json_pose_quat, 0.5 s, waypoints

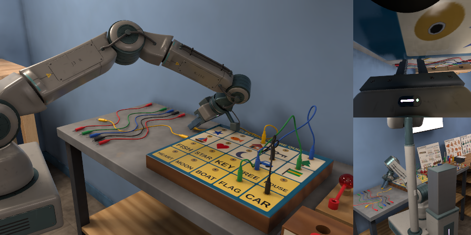R 654 49 840, -22 69 -69, -95 -30 0, 24. Base. Camera 96 -759 1222, 48 81 -34, 86 -51 0
{"arm": {"position": [0.654, 0.049, 0.840], "rotation": [0.233, -0.743, 0.542, 0.316], "gripper": 0.024}, "base": [0.000, 0.000, 0.000]}

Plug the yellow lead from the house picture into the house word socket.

{"arm": {"position": [0.654, 0.050, 0.834], "rotation": [0.232, -0.742, 0.541, 0.320], "gripper": 0.000}}
